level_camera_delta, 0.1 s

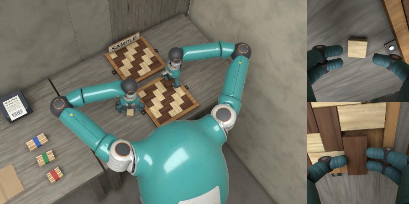R 162 1382 858, 0 100 1, -54 -1 84, 28, tips 0 -25 130, 12 20 131, -12 20 131. L -45 1389 687, 0 100 0, 100 0 2, 44, tips 0 31 130, 12 -30 131, -12 -30 131. Base. Camera 1423, 4 88 47, 100 -5 0

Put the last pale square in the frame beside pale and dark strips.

R500501498500499500485t500506498i500495498m500495498 L498500500500501500501t500500500i500500500m500500500 B500500500
